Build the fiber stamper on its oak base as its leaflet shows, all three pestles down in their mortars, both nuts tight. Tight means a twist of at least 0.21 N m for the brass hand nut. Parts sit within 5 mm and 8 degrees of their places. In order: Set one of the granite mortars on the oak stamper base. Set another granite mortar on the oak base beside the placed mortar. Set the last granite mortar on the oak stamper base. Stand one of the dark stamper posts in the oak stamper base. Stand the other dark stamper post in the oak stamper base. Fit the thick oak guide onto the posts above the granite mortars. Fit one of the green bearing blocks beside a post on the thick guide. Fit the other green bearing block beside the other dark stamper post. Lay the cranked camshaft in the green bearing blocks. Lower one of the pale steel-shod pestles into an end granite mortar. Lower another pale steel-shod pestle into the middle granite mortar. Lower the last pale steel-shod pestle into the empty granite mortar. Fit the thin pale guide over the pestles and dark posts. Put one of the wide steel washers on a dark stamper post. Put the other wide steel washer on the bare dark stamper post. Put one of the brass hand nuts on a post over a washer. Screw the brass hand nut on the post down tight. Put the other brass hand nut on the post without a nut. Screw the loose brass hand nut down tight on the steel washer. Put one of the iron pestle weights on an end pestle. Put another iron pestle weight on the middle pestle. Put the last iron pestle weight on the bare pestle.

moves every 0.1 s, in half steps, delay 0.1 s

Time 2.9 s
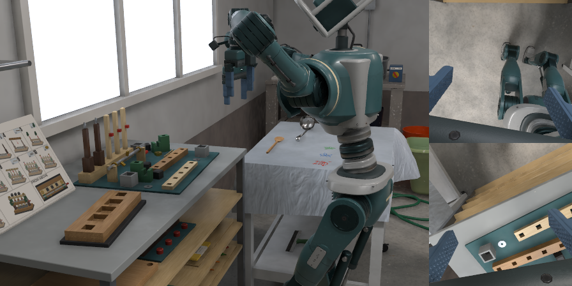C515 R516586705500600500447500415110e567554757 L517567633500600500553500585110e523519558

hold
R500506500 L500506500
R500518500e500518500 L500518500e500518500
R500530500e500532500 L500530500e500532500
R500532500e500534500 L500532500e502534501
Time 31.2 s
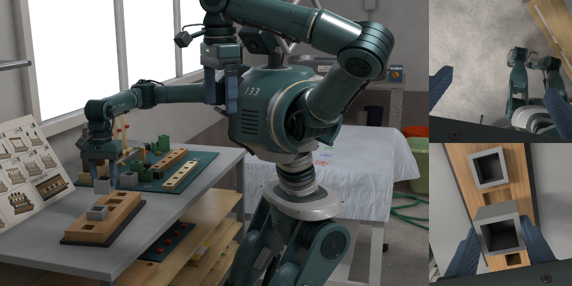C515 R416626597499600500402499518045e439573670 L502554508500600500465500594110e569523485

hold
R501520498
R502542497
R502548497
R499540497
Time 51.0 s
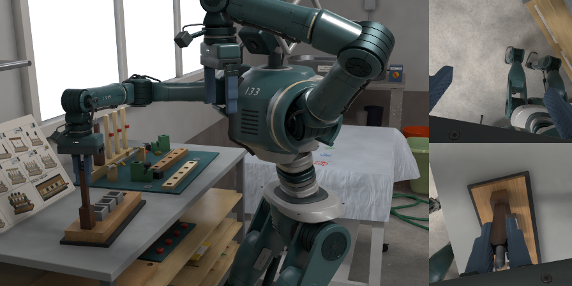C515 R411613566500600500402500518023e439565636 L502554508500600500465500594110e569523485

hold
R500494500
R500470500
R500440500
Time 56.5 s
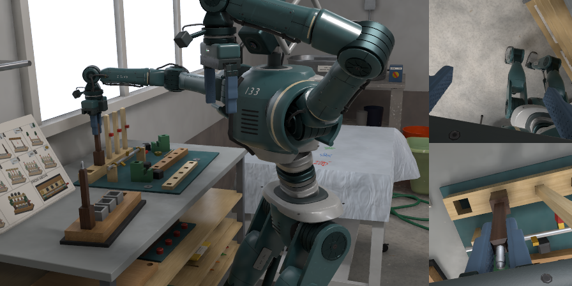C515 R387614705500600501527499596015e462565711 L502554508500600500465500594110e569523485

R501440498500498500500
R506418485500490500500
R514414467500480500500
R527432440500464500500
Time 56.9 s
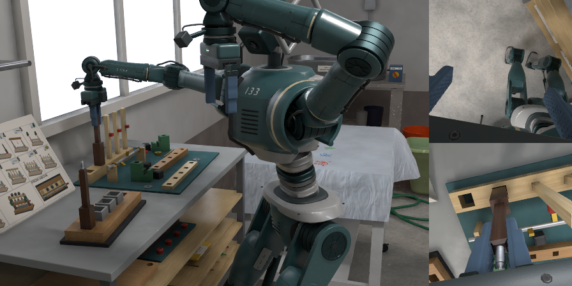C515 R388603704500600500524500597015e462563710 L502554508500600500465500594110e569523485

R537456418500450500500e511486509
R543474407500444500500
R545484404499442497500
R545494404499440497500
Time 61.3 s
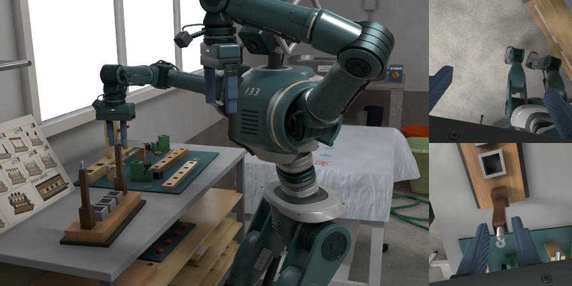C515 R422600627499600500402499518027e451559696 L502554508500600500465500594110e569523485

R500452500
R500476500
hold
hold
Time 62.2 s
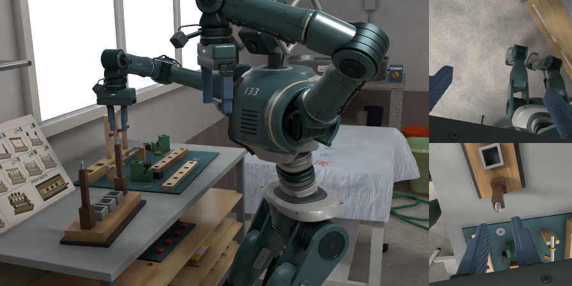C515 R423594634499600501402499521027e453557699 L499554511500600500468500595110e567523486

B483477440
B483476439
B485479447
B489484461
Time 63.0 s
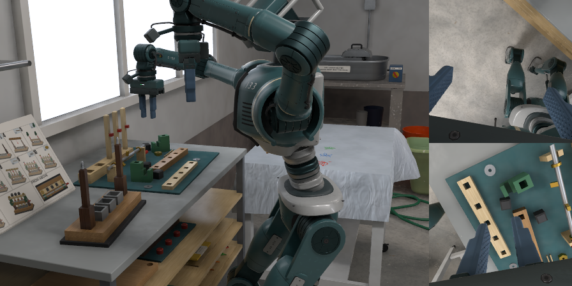C515 R440594678499600500410499544027e485557736 L484554541500600500492500600110e543523501

B492476448
B489472440
B489472441
B491476449
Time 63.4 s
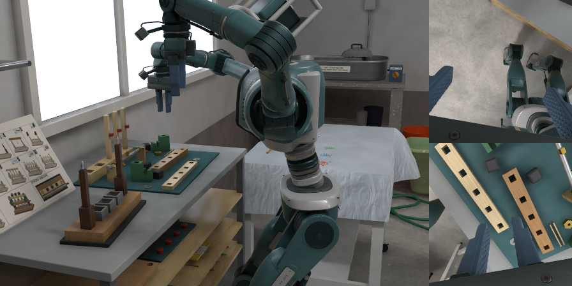C515 R455594710499600500419499559027e511557759 L475553567500600500509500600110e525523517

B494482462
B497491479
hold
hold
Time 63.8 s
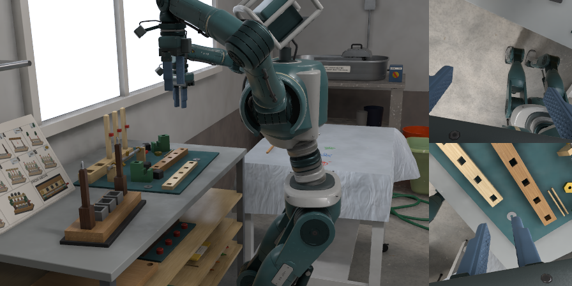C515 R464594723499600500424499565027e523557767 L472553579500600499517501599110e518523525

hold
hold
hold
hold
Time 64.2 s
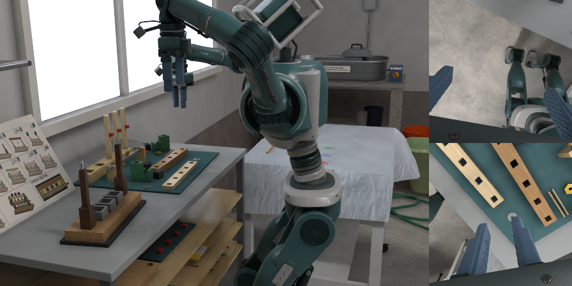C515 R463594722499600500424499565027e522557766 L472553578500600500517500599110e518523525

R497504501500498500533
R491526511500492500500
R483554522500484500500
R473576531500476500500
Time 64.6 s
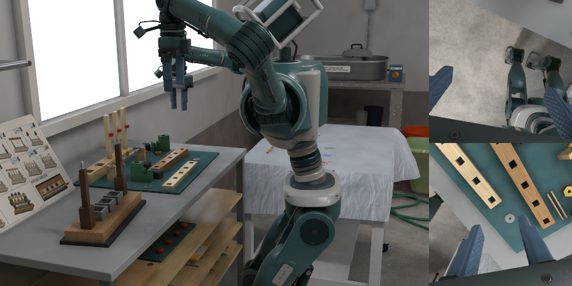C515 R461599724499600500420499560051e522559767 L472554578500600500517500599110e518523525

R468588537500472500500
R467594539500470500500
R469596538500470500500
R473598535500474500500
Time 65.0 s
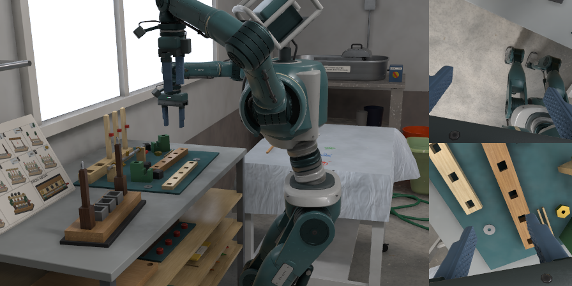C515 R455617731500600500410500544060e522565767 L472554578500600500517500599110e518523525

R477596528500480500500
R486582517502488501500e491520495
R494562506501494503500
R499534502
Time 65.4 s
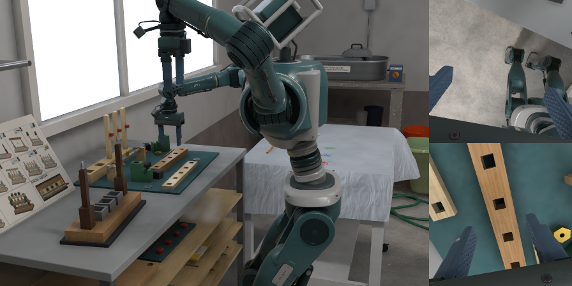C515 R451637736500600501405500531060e520572766 L472554578500600500517500599110e518523525

R500510500500500500500
hold
hold
R500500500
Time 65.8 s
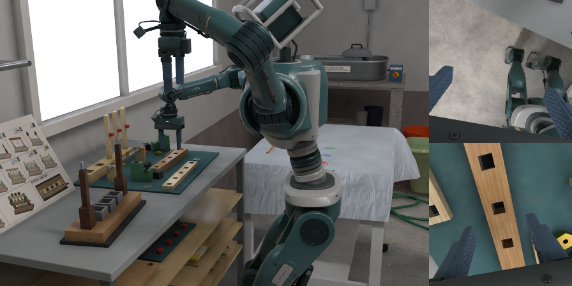C515 R451639736500600501405500531060e520573766 L472554578500600500517500599110e518523525

hold
R502512501
R502530501
R500546500
R500552500
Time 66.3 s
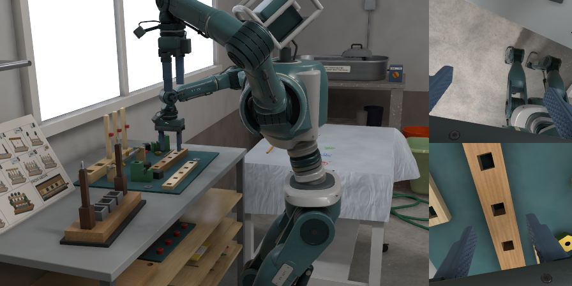C515 R451643737500600501405500531060e520575766 L472554578500600500517500599110e518523525

R500544500
R500530500
R500518500
hold
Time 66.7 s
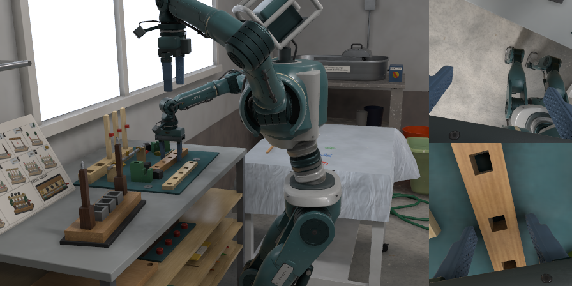C515 R451651737500600501405500531060e519577765 L472554578500600500517500599110e518523525

hold
R500500500500500500469
hold
hold
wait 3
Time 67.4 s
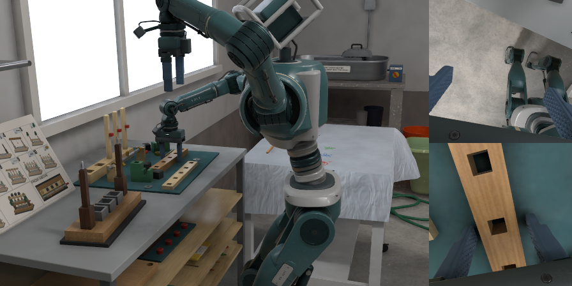C515 R451652737500600501405500531060e519578765 L472554578500600500517500599110e518523525

hold
hold
hold
hold
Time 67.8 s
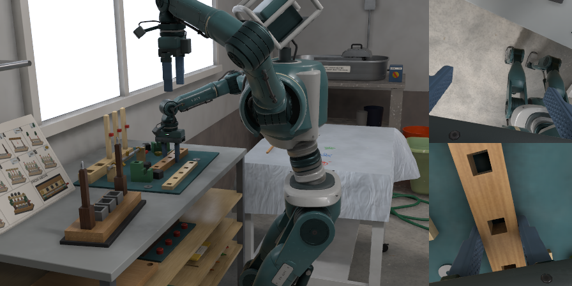C515 R451652737500600501405500531039e519578765 L472554578500600500517500599110e518523525

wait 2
R501470498
R500438496
R503414479499506502500
R510408462500512500500
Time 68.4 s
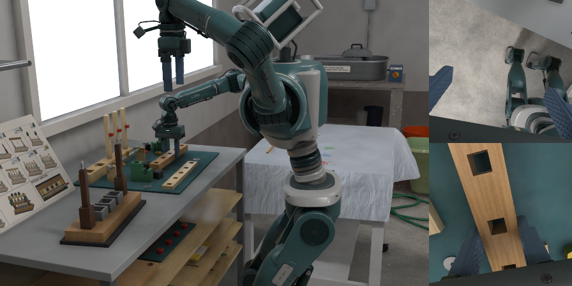C515 R451646736500600501405500531039e519576765 L472554578500600500517500599110e518523525

R512406447500516500500
R513412436500518500500
R515416433500518500500e479464488 Le500500500
R515414433500520500500
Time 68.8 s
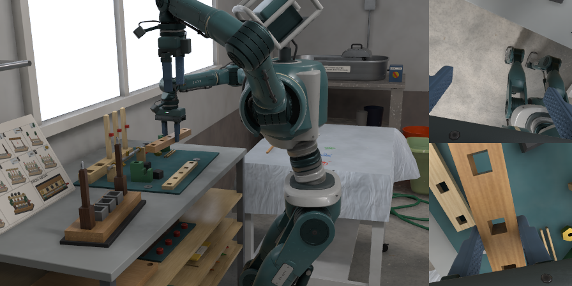C515 R454626726499600501409499542039e518569765 L472554578500600500517500599110e518523525

R515416433498520499500
R515416433498518499500
R514416434500518500500
R514418434500518500500
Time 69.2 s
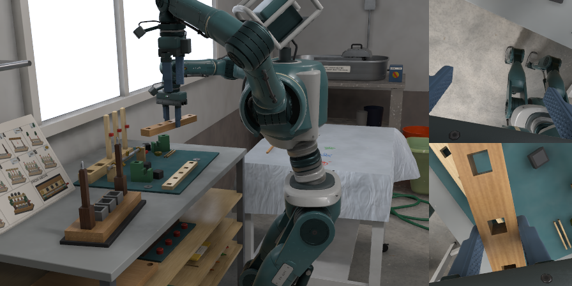C515 R457608711499600501416499555039e513562761 L472554578500600500517500599110e518523525

R510432446500516500500
R506450460498512499500
R505474480498506499500
hold
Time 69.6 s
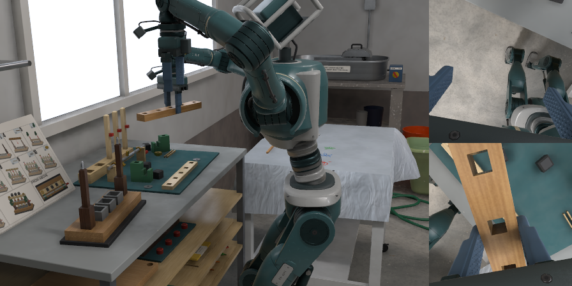C515 R459593699499600501423499564039e507555756 L472554578500600500517500599110e518523525

hold
hold
B500501501
B501505508
B504512521
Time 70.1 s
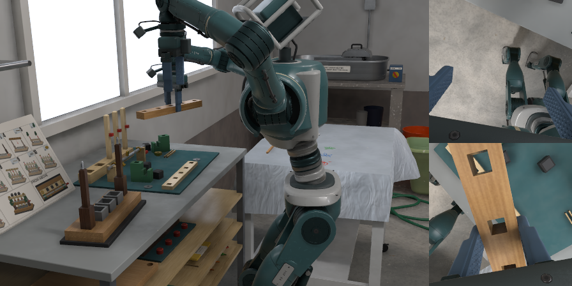C515 R459592698499600500424499564039e507554755 L472553578500600500517500599110e518523524

B506520535
B507527546
B508530552
B508530553
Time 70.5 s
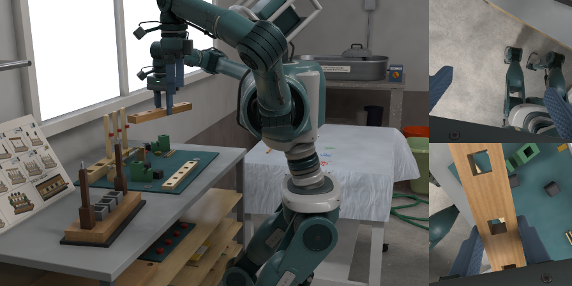C515 R449592678499600500417500555039e487554736 L476554559500600500505500600110e530523509

B507528549
B506523540
B505516528
R501498503 B502508514
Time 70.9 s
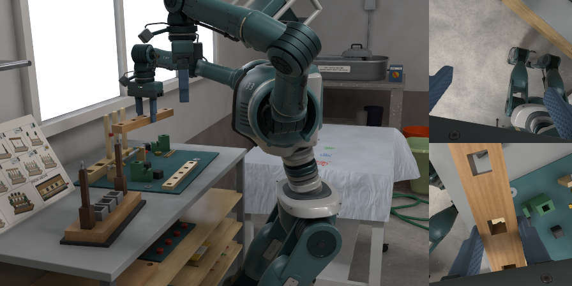C515 R441592653500600501410499544039e473554720 L482554539500600500493500600110e540523499

B502505510
B506509520
B512518537
B515526550
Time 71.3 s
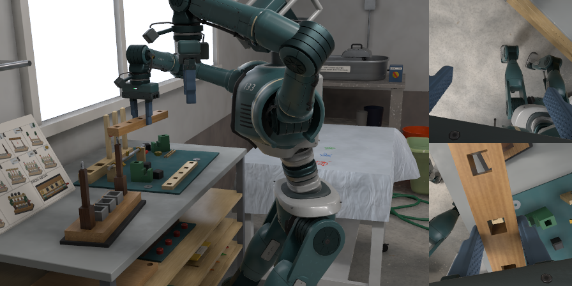C515 R437592642499600499408499539039e463554707 L486553531500600499486501599110e547523492

B517531558
B517531557
B515527551
B511520539
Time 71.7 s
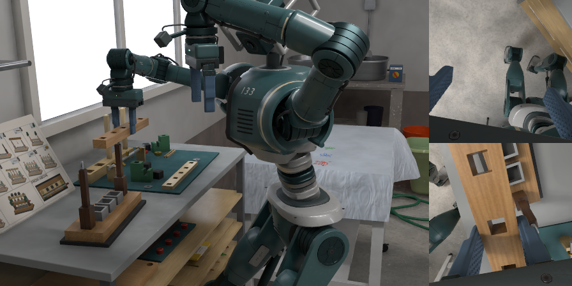C515 R429592608499600500403499522039e444554677 L496554507500600500470500595110e563523480

B506511523
hold
hold
hold
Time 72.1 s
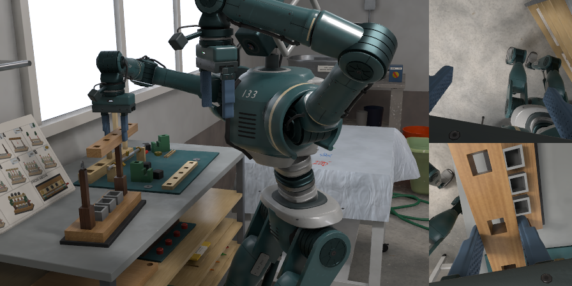C515 R428592597499600500401499517039e440554670 L500554499500600500464500593110e567523477

hold
hold
hold
hold
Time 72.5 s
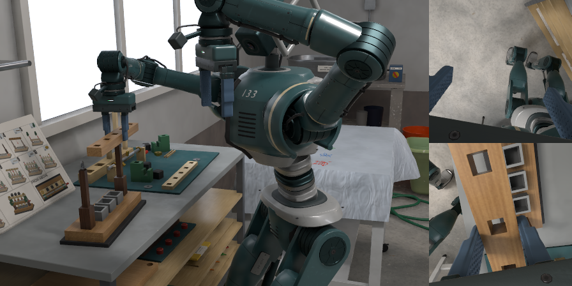C515 R428592597499600500401499517039e440554670 L500554500500600500464500593110e567523477

hold
R502500501500502500500
hold
hold
R500498500
